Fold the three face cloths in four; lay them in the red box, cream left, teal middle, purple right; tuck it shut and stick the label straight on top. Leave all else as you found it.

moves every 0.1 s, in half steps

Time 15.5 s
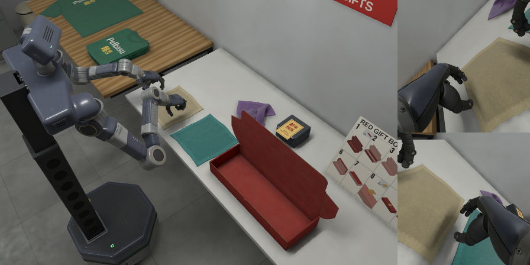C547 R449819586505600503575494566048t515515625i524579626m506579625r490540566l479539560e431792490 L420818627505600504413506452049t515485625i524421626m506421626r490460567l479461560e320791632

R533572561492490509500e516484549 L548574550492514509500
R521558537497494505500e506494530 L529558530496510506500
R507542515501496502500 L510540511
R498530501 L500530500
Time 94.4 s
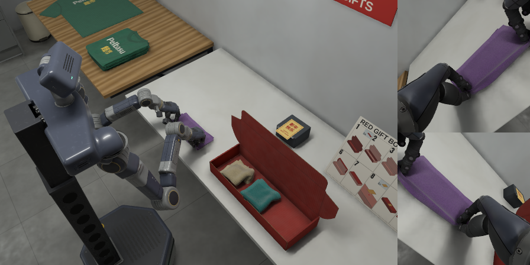C547 R472831540500600500569500572000t515535626i524548625m507550626r489543556l478542551e446803445 L443831579500600500410500456003t515467626i526451625m507447626r490457556l478458551e348810556

hold
hold
Rt502519494i498494498m498494497r500500501 Lt501480494i496508497m498507496
Rt501503498i501509502m499509500r500499504l501498502 Lt500493497i499494501m499496498r500502502l501501503
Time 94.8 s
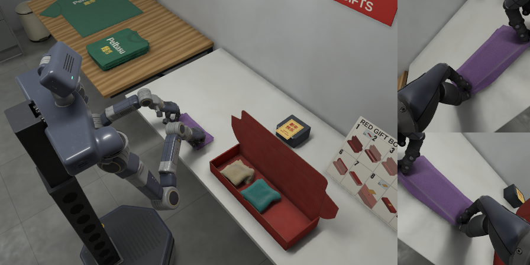C547 R472831539500600500569500572000t514535626i524548625m507550626r489543556l478542551e446803445 L443831579500600500410500456003t515467626i525451625m507447626r490457556l478458551e348809556

Rt500481500i502529503m500529501r501498508l501498506 Lt500511499i501481501m499485499r500502507
Rt501471499i501533500m500532500r500499505 Lt500519499i500474501m500474500r500502506l501502507
Rt500469499i500527499l500499504 Lt500522499i499475499m500477500l500501504
Rt500483498i498515497m499515498r500500502 Lt500513499i498486498m500487499r500500502
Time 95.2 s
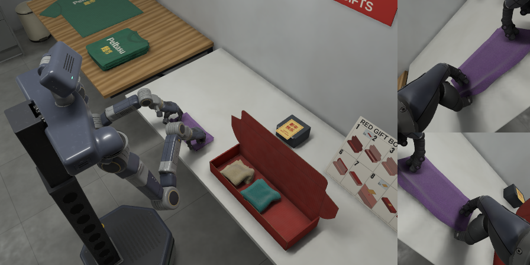C547 R472831539500600500569500572053t515512625i525580627m507581626r490541562l478540556e446803445 L443831579500600500410500456041t515481625i525427627m506424626r490460562l479460557e348809557

Rt500493499i499509499l500500502 Li499493498m500496499r500500502l500500502
Rr500500502 Lr500500502
Rr500500502 Lt500500501i500499500r500500502
Rl501500501 Lr500500502l500500501
Lt500499500
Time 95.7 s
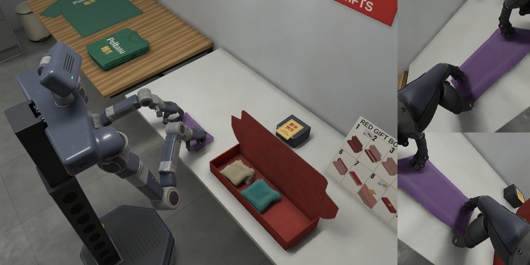C547 R472831539500600500569500572068t515505624i524588626m506588625r490541565l479540559e446803445 L443831579500600500410500456051t515486625i524421625m506420625r490460565l478461559e348809557

Rr500499501
R497488499l500499501 L499490498
R497462499 L499464498
R498438501500498500500 L496438501
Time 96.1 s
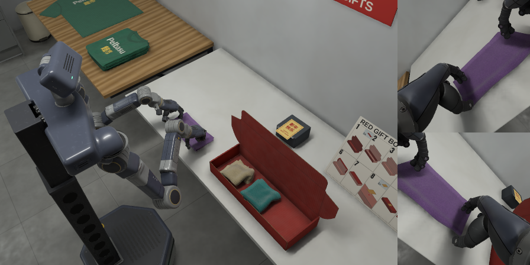C547 R472825539500600500569500572068t515505624i524588626m506588625r490540566l479539560e448802446 L444826579500600500410500456050t515486624i524421625m506420625r490460566l478461559e349809558

R496430506500490500500e545472517 L494420506e522478554
R492436513500478500500 L489420512502498499500e520476554
R490452520500460500500 L482434521501494497500e511482539
R485466526500448500500 L475452527501492497500
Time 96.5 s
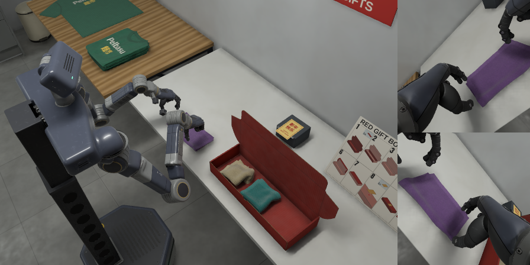C547 R470813543500600500551500586069t515505624i524588626m506588625r490540566l479539560e457795449 L441810582501600501412502453050t515486624i524421625m506420625r490460566l478461559e353805568

R484476528500444500500 L474466530501494497500
R485484530500442500500 L476474529501494497500
R486488528503442501500 L476480529501492497500
R486490528503444501500 L475484527503492497500
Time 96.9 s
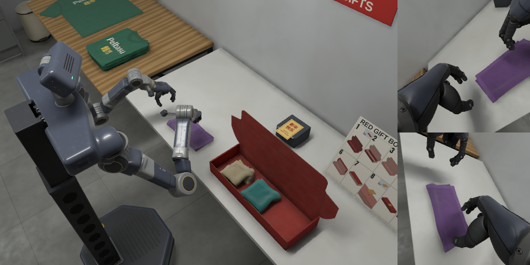C547 R467810550500600500509500600069t515505624i524588626m506588625r490540566l479539560e464789452 L436805589504600502414504449050t515486624i524421625m506420625r490460566l478461559e352804570

R486492528500444500500 L475488527503494497500
R484494528500442500500 L475490527501494497500
R485496526502442499500 L475492527501492497500
R486496528502444499500 L474494530503492497500
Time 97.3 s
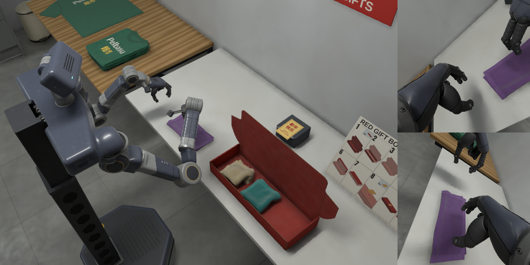C547 R464809556500600500466500594069t515505624i524588626m506588625r490540566l479539560e469783459 L430803596506600504417507444050t515486624i524421625m506420625r490460566l478461559e349805569

R484498528500444500500e515464552 L474496530503494497500
R485498524500452500500e511466547 L478496524501494497500
R492498513502474499500 L489498512
hold
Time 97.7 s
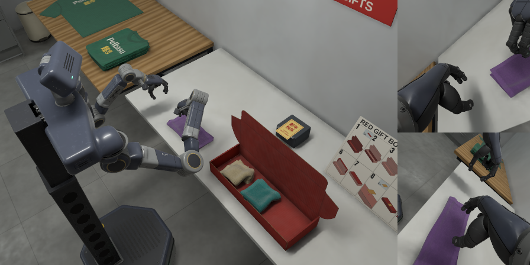C547 R462809561500600500441500581069t515505624i524589626m506588625r490540566l479539560e471776468 L427803600507600505419509441050t515486624i524421625m506420625r490460566l478461559e346805567

L499498496
L499498496
hold
R499502498
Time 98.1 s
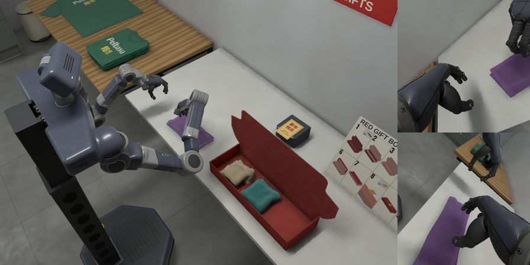C547 R462809561500600500441500581069t515505624i524589626m506588625r490540566l479539560e471777468 L427802600507600505419508442050t515486624i524421625m506420625r490460566l478461559e346806567

R502532508498498501500
R507570521
R509590527500496500500
R507592523502496499500
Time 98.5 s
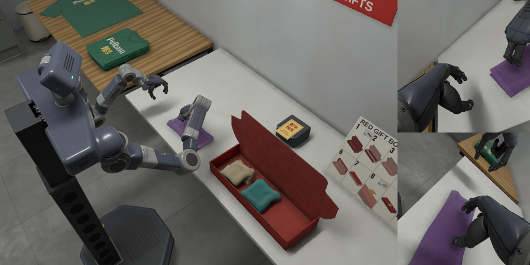C547 R464824566500600499439500579069t515505624i524589626m506588625r490540566l479539560e467780472 L427803600507600505419508442050t515486624i524421625m506420625r490460566l478461559e346806567

R504568513502498499500
R501536502
R499520498
R497518499
